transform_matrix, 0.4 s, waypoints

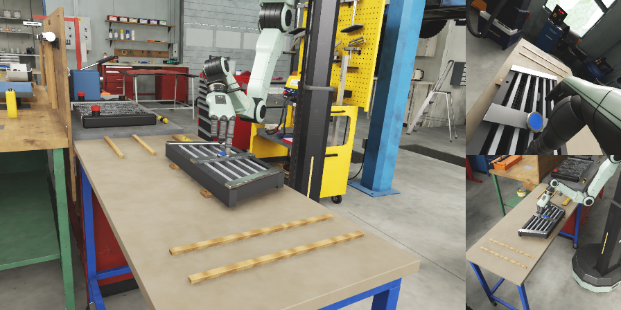R 250 517 107, 1 0 -100, -21 98 0, 80, tips 19 -13 148, 20 121 150, 8 53 89, -14 49 80. Base. Camera 206 1646 398, 1 -96 -28, -100 -3 5
matrix: -0.978 -0.208 0.006 0.250 -0.208 0.978 0.002 0.517 -0.006 0.001 -1.000 0.107; gripper: 0.080; thumb: 0.019 -0.013 0.148; index: 0.020 0.121 0.150; middle: 0.008 0.053 0.089; ring: -0.014 0.049 0.080
base: 0.000 0.000 0.000

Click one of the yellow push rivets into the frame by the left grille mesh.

matrix: -0.982 -0.191 0.006 0.257 -0.191 0.982 0.007 0.502 -0.007 0.006 -1.000 0.134; gripper: 0.062; thumb: 0.019 -0.001 0.149; index: 0.019 0.109 0.150
